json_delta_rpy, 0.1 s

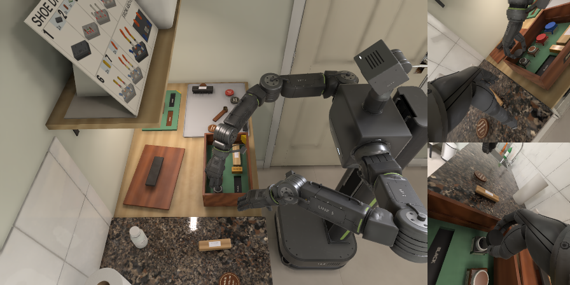R 599 139 106, 2 5 -100, 42 90 5, 33, tips 13 16 104, 20 61 105, 5 62 105, -8 35 47, -18 35 43. L 468 286 190, 0 0 -100, -97 25 0, 81, tips 13 10 103, 18 -89 104, 3 -90 105, -11 -90 102, -24 -88 86. Base. Camera 576 732 1088, 3 -63 -78, -100 -1 -3

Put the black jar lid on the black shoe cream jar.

{"right": {"position": {"x": 0.7, "y": 0.1, "z": -8.8}, "grip": 0.23}, "left": {"position": {"x": 0.0, "y": -0.4, "z": 0.1}}}
